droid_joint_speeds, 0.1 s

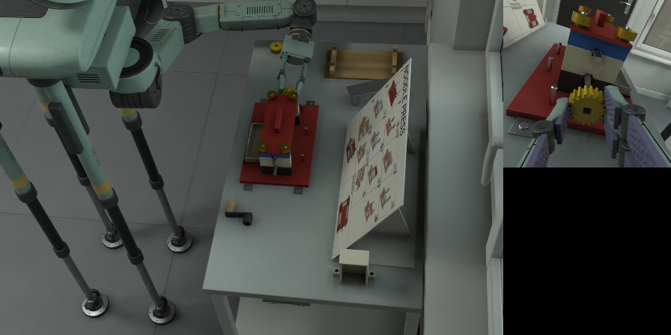R joints -93 72 89 87 33 101 75, 576 180 51, -8 -96 -25, -96 1 29, 33. Torso joints 619. Base. Camera 840 -1179 1560, -17 57 -80, 98 15 -11

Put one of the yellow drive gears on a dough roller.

[-0.01, -0.05, 0.04, 0.19, -0.02, -0.15, -0.15, 0.79, 0.000, 0.000, 0.000, 0.00]
